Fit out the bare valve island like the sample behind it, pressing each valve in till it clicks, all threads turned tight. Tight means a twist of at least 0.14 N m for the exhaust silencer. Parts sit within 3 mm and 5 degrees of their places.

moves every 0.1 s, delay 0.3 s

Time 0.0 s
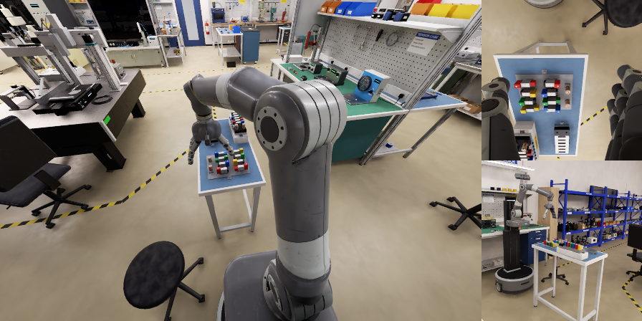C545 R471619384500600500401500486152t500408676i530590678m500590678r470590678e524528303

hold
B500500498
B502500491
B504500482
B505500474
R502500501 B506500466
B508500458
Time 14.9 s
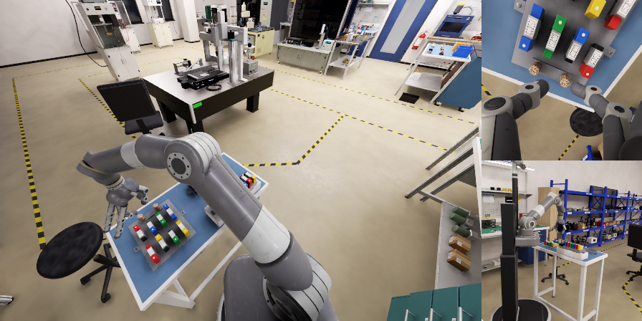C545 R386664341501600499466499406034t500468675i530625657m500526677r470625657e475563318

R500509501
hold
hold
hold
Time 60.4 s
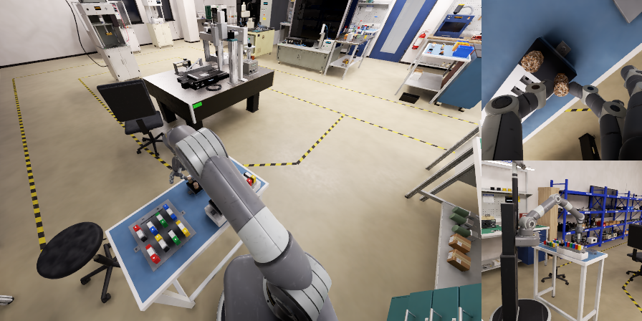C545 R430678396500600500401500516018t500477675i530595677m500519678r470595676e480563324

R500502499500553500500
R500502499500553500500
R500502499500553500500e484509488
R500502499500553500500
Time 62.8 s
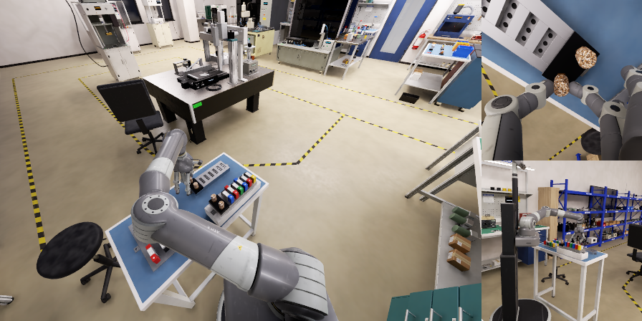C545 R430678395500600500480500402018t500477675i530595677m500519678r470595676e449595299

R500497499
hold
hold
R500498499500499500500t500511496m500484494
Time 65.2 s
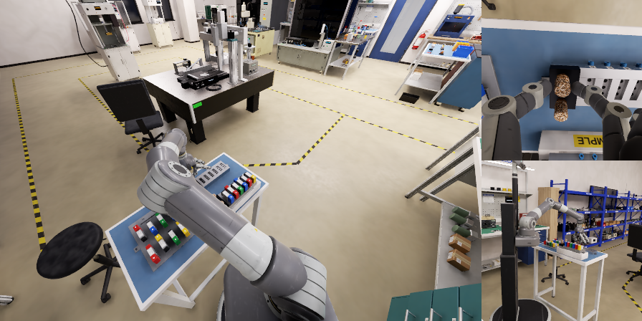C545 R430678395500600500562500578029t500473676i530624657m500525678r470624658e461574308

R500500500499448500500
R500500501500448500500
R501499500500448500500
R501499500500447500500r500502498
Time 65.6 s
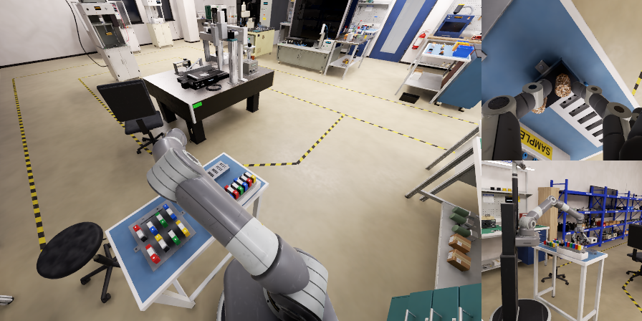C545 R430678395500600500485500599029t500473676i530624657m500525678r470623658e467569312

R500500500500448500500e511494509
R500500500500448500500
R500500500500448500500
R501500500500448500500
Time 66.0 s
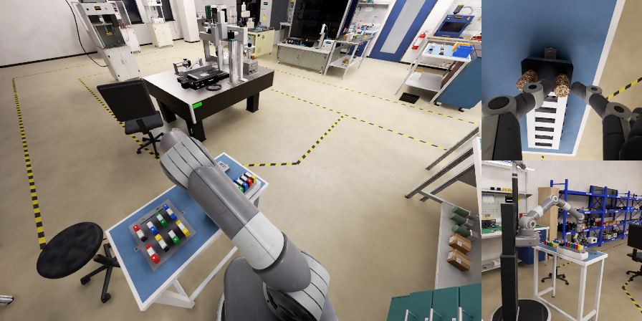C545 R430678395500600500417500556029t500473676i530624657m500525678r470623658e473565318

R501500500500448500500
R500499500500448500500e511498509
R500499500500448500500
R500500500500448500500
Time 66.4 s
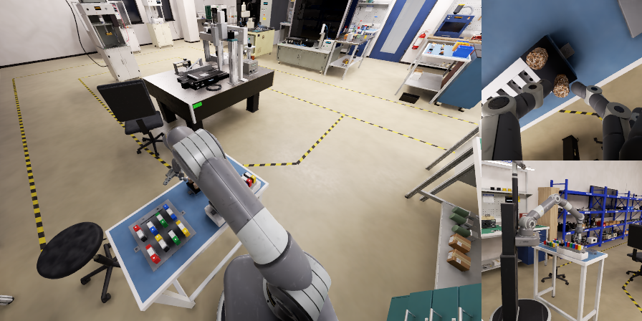C545 R430678395500600500402500478029t500473676i530624657m500525678r470623659e479563322

R500500500500448500500
R500500500500448500500
R500500500500449500500e509502509
R500500500500457500500
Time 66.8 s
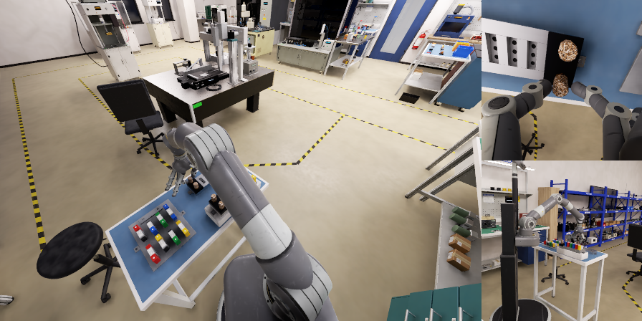C545 R430678395500600500449500414029t500473676i530624657m500525678r470623659e485562327

R500500500500467500500
R501500500500482500500
R500500500500494500500e504501505
R500500500
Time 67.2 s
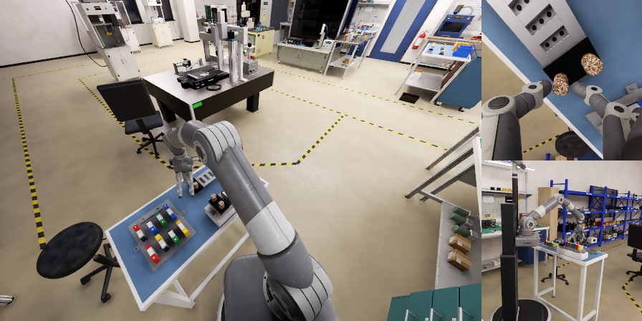C545 R430677395500600500518500402029t500473676i530624657m500525678r470623659e489562331

hold
Rt500504500m500496500r500502498
R500499500500502500500m500495500
R500499500500503500500t500504500m500495500
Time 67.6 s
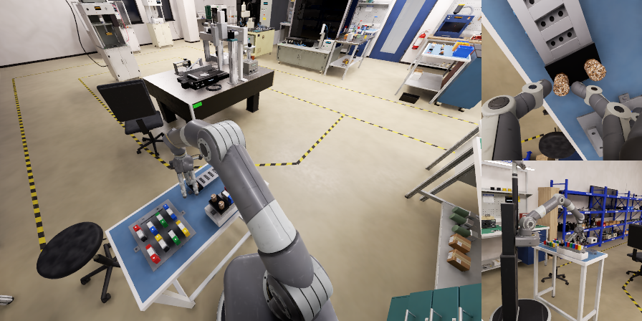C545 R430678395500600500529500404029t500473676i530624657m500525678r470623659e491562332

R500500500500503500500t500499500m500495500
R500500500500505500500t500503499m500496498
R501500500500511500500t500509497i500497503m500486495r500499500
R501500500500518500500t500516494i500494505m500478490r500496504
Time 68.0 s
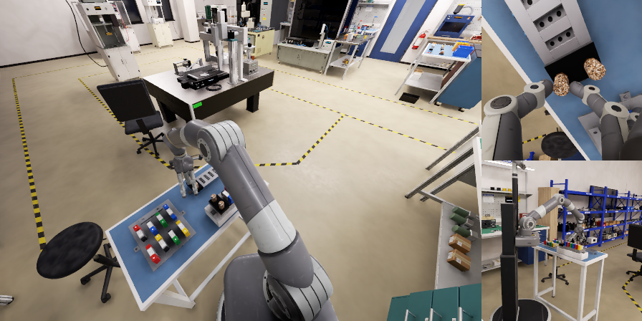C545 R430678395500600500526500403023t500475676i530624657m500521678r470622659e491562332

R500500500500533500500t500517494i500492506m500475489r500493506
R500499500500546500500t500517494i500492506r500493505
R500499500500551500500i500492506r500493505
R501499500500552500500i500492505r500493505e487500489
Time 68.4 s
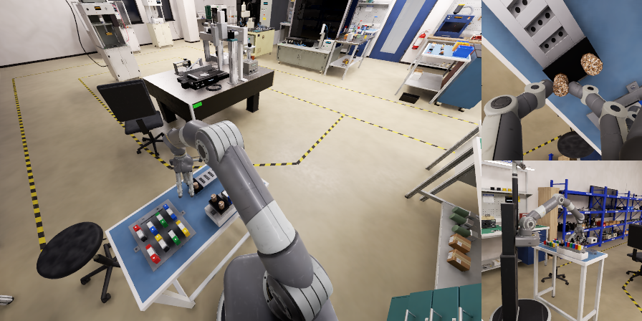C545 R430678395500600500503500400019t500477675i530621660m500519677r470618663e490562332

R501499499500552500500i500492505r500492505
R501499499500552500500i500492505
R501499499500552500500i500493504
R501499499500552500500i500493504r500496502e486502488
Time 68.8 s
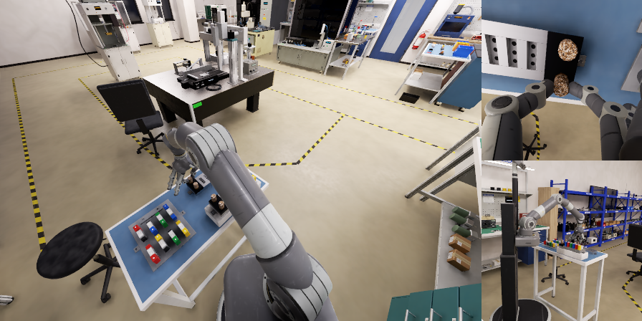C545 R430678395500600500431500428018t500477675i530611667m500519677r470610669e485562327

R501499499500551500500i500493504r500496502
R501500499500551500500
R501500498500552500500i500494503r500496502
R500500498500552500500i500495503m500475489r500496502
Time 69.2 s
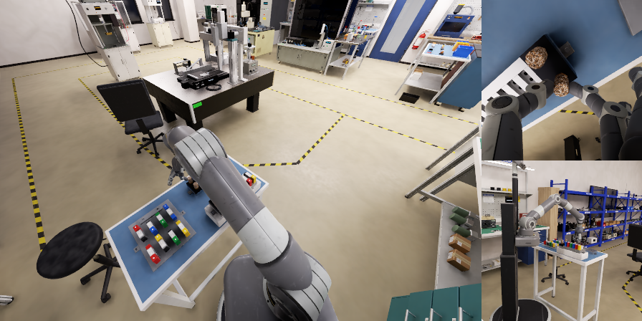C545 R430678395500600500400500500018t500477675i530602672m500519677r470603673e480563323

R500500498500552500500e485507488
R500499498500552500500
R500500498499552500500r500497501
R500500498499552500500
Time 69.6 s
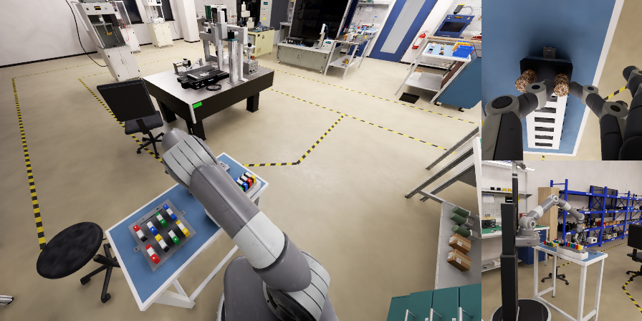C545 R430678396500600500431500572018t500478675i530596675m500519677r470599675e474564318

R500500499500552500500e485510488
R500500498500551500500
R500500498500551500500
R500500499500552500500
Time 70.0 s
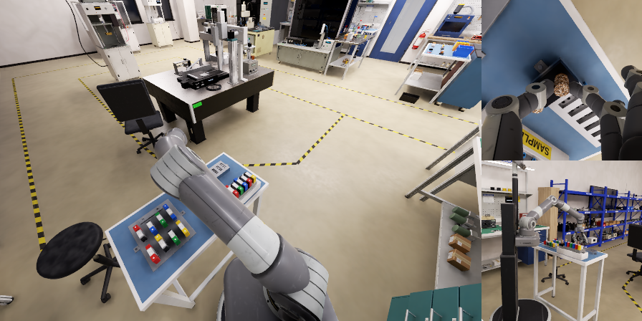C545 R430678395500600500505500600018t500478675i530595676m500519678r470596676e468568314

R499500499500552500500e485515489
R499500499500552500500
R500500499500552500500
R500500499500552500500
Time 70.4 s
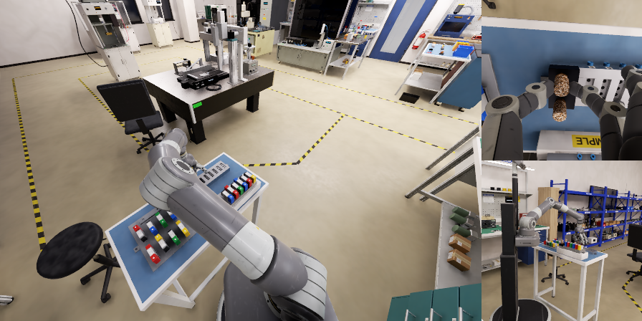C545 R430678395500600500576500566018t500478675i530595676m500519678r470595676e462573309

R500500499500551500500
R500500499500551500500e489518492
R500500500500552500500
R500500500500552500500
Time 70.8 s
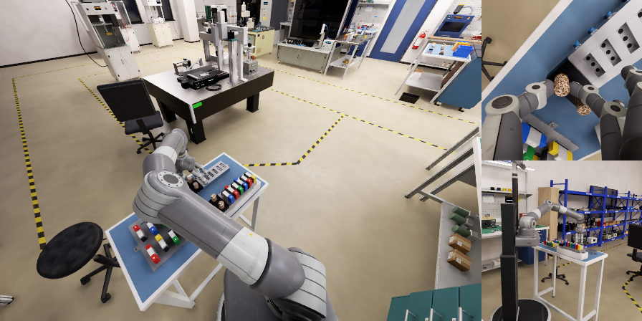C545 R430678395500600500600500491018t500478675i530595676m500519678r470595676e457579304

R500500500500552500500
R500500500500551500500e491521493
R500500499500551500500
R500500499500550500500
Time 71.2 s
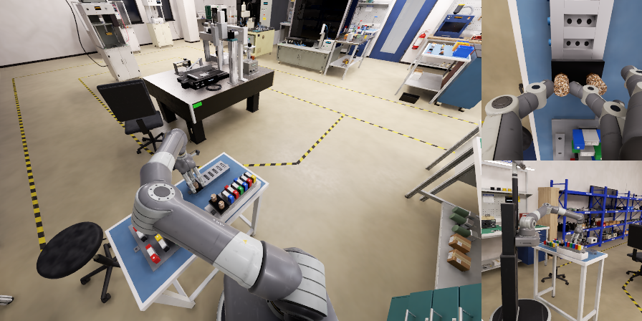C545 R430678395500600500562500422018t500478675i530595676m500519678r470595676e452587301

R500500500500544500500
R500500499500534500500e495519496
R500500499500518500500
hold
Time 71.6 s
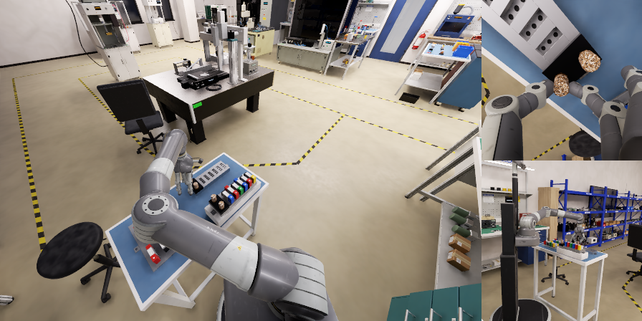C545 R430678395500600500489500401018t500477675i530595676m500519678r470595676e449596299

hold
R501500499500498500500t500512496m500481493r500499500
R501500499500497500500t500504499m500493498
R501500500500493500500t500499500m500501500r500501500
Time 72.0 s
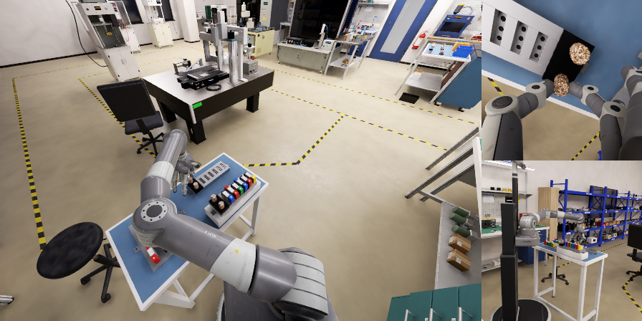C545 R430678395500600500465500406018t500477675i530595676m500519677r470595676e447602298

R501500500500485500500t500498500m500502500r500501500
R501500500500469500500t500497500m500503500
R501500500500455500500
R500500500500448500500e506482504
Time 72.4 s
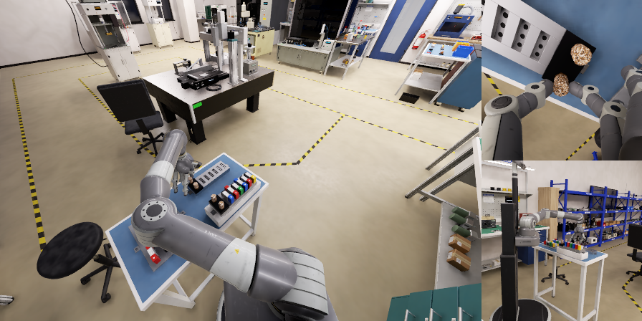C545 R430678395500600500470500405020t500476676i530595676m500520678r470595676e447601298

R500500500500447500500i500507497m500502500r500507497
R500499500500448500500i500517491m500502500r500517490
R501498500500448500500i500519489m500502500r500520487
R502500500500448500500i500515490r500515490e508483506
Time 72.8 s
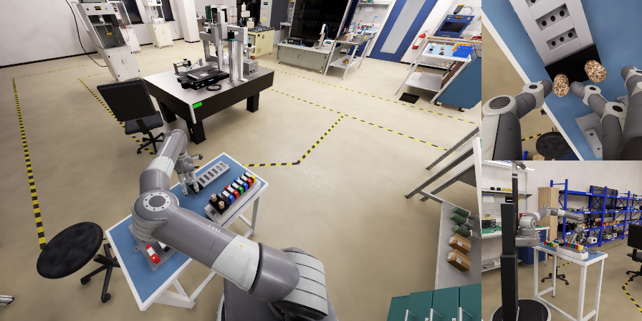C545 R430678395500600500541500409026t500473676i530595676m500523678r470596676e449594300

R501501500500448500500i500511492m500503501r500510493
R500500500500448500500i500509493m500501500r500507495
R500499500500447500500i500507494r500506495
R500499500500448500500i500505495r500505496
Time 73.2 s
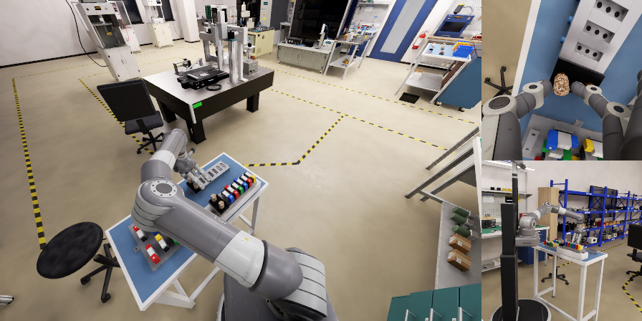C545 R430678395500600500595500467028t500473676i530614665m500524678r470616664e453585302

R500500500500448500500i500504497r500504497e511486508
R500499500500448500500
R500499500500448500500
R500499500500448500500
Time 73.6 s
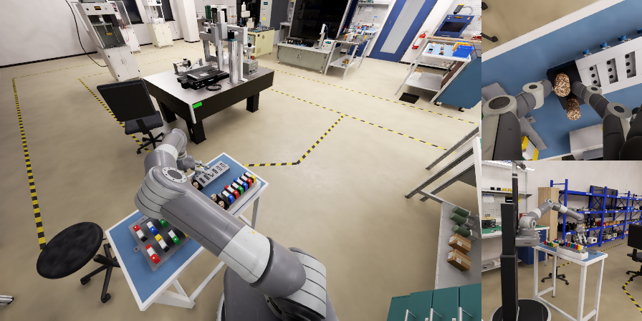C545 R430678395500600500588500547028t500473676i530622659m500525678r470623658e458577306

R501500500499448500500r500501499e512490510
R501500500499448500500
R500500500500448500500
R500500500500448500500r500502498
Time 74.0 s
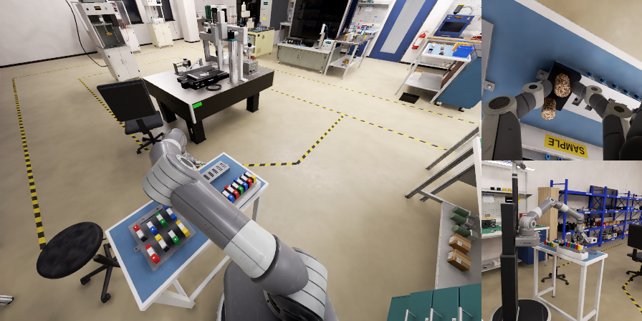C545 R430678395500600500526500597028t500473676i530625657m500525678r470623658e464571310

R500499500500448500500
R500499500500448500500e512493509
R501500500500448500500
R501501499499448500500
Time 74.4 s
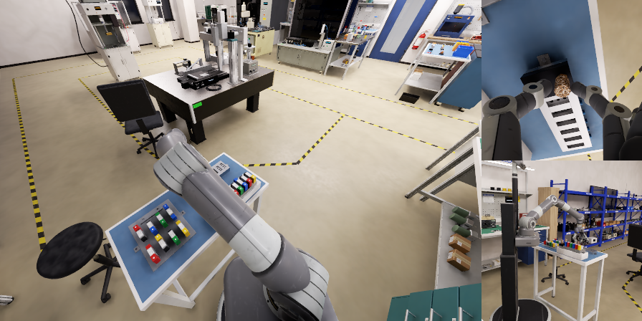C545 R430678395500600500447500585028t500473676i530624657m500525678r470623659e470567315

R500500500499448500500
R500499501500448500500e511496509
R500499500500449500500
R500500499500448500500
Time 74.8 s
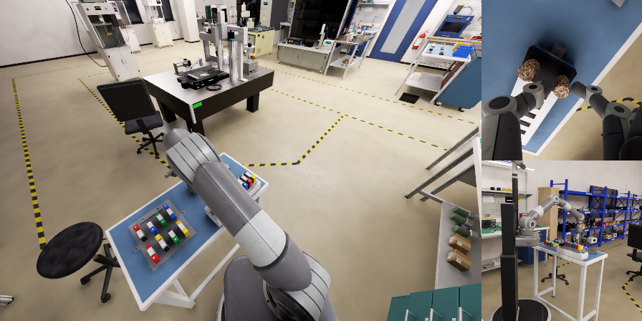C545 R430678395500600500402500519028t500473676i530624657m500525678r470623659e476564320

R501500501500448500500
R501500501500448500500
R500500500500448500500e511500509
R500500500500448500500
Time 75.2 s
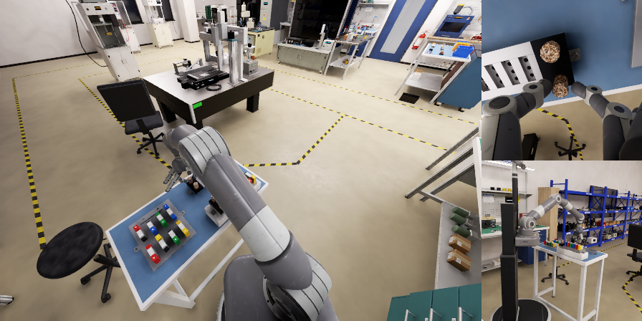C545 R430678395500600500413500450028t500473676i530624657m500525678r470623659e482562325

R500500500500450500500
R500500500500457500500
R500500499499467500500
R500500499499482500500
